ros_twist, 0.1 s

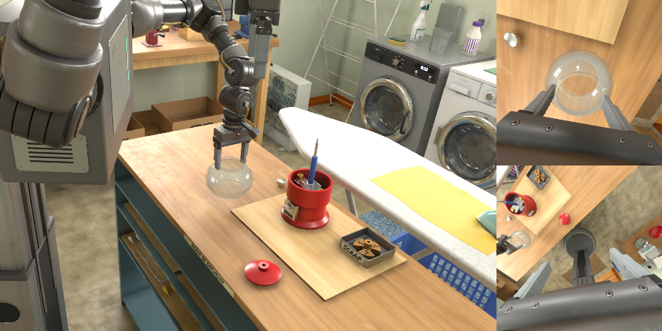R 379 -77 579, 0 0 -100, 0 -100 0, 110. L 386 412 104, 0 0 -100, -87 -50 0, 84. Base. Camera 283 -896 828, 11 87 -49, 99 -7 8

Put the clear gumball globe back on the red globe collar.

right_twist: {linear: {x: 0.000, y: 0.000, z: 0.000}, angular: {x: 0.00, y: 0.00, z: 0.00}}
right_gripper: {position: 0.110}
left_twist: {linear: {x: 0.031, y: -0.024, z: 0.130}, angular: {x: 0.00, y: 0.00, z: 0.00}}
left_gripper: {position: 0.078}
cmd_vel: {linear: {x: 0.000, y: 0.000}, angular: {z: 0.00}}
